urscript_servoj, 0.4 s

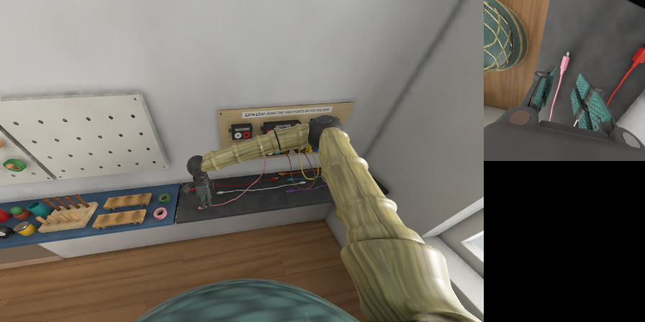R joints 95 18 70 106 -90 -71 -6, 635 103 769, 0 1 -100, 100 6 0, 40. Torso joints 580. Base. Camera 134 -11 1437, 76 -10 -65, -13 -99 0
servoj([1.6517, 0.3143, 1.2264, 1.8415, -1.5765, -1.2371, -0.1132])
rq_move(165)
set_torso([0.580])
set_base([0.000, 0.000, 0.0000])

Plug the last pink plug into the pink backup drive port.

servoj([1.6366, 0.3008, 1.2065, 1.8394, -1.5972, -1.2157, -0.0963])
rq_move(206)
set_torso([0.578])
set_base([0.000, 0.000, -0.0005])
